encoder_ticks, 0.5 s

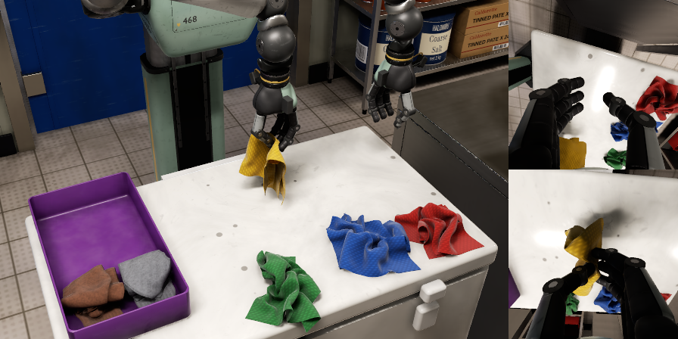R joints 119 10 -112 102 -68 25 84, 481 -3 999, -1 -1 -100, -13 99 -1, 1, tips 0 -6 142, 23 7 145, 0 13 147, -23 7 145. L joints 130 45 -133 111 -69 21 -21, 501 292 992, 0 1 -100, 99 17 0, 28, tips 0 24 145, 23 -22 146, 0 -22 146, -23 -22 147. Torso joints 715. Base. Camera 1491 -527 1780, -72 34 -60, 43 90 0
3402,2157,775,3207,1272,2331,3004,1,0,-6,142,23,7,145,0,13,147,-23,7,145,3532,2560,533,3312,1260,2284,1808,28,0,24,145,23,-22,146,0,-22,146,-23,-22,147,715,0,0,2048

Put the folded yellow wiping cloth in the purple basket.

3466,2213,762,3248,1270,2376,2811,1,0,-1,140,23,7,145,0,6,144,-23,7,145,3532,2561,533,3312,1261,2283,1808,28,0,24,145,23,-23,147,0,-22,147,-23,-21,147,716,0,0,2048
